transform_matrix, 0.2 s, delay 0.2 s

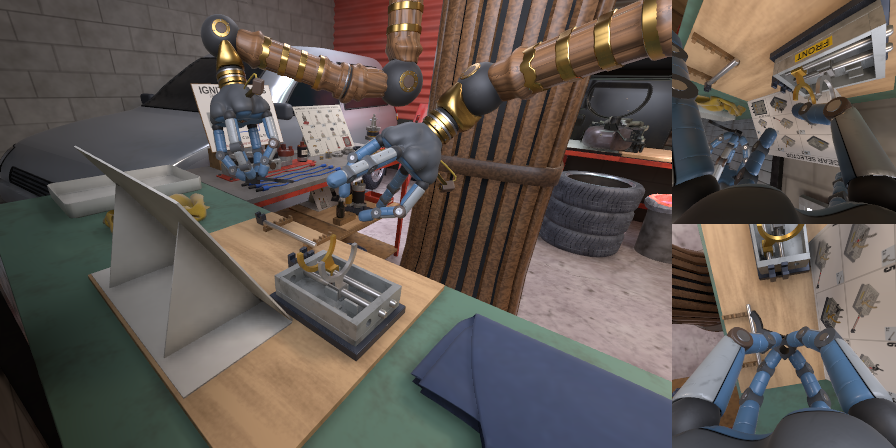R 417 -396 213, 12 35 -93, 48 -84 -25, 21, tips 0 -18 178, 19 0 178, 0 22 178, -18 1 179. L 395 -145 192, 43 -56 -71, 16 82 -55, 39, tips 0 29 179, 146 0 158, 0 -30 179, -146 0 158. Base. Camera 876 114 395, -77 -48 -42, -54 84 3
right matrix: 0.867 0.482 0.122 0.417 0.417 -0.839 0.349 -0.396 0.271 -0.252 -0.929 0.213; gripper: 0.021; thumb: 0.000 -0.018 0.178; index: 0.019 0.000 0.178; middle: 0.000 0.022 0.178; ring: -0.018 0.001 0.179
left matrix: -0.890 0.156 0.428 0.395 -0.125 0.819 -0.560 -0.145 -0.438 -0.552 -0.710 0.192; gripper: 0.039; thumb: 0.000 0.029 0.179; index: 0.146 0.000 0.158; middle: 0.000 -0.030 0.179; ring: -0.146 0.000 0.158
base: 0.000 0.000 0.000

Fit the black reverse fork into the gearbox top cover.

right matrix: 0.923 0.321 0.211 0.411 0.205 -0.876 0.437 -0.370 0.325 -0.360 -0.874 0.235; gripper: 0.007; thumb: 0.000 0.005 0.163; index: -0.015 0.000 0.154; middle: 0.000 -0.012 0.155; ring: 0.018 0.000 0.153
left matrix: -0.890 0.156 0.428 0.396 -0.125 0.819 -0.560 -0.145 -0.438 -0.552 -0.710 0.192
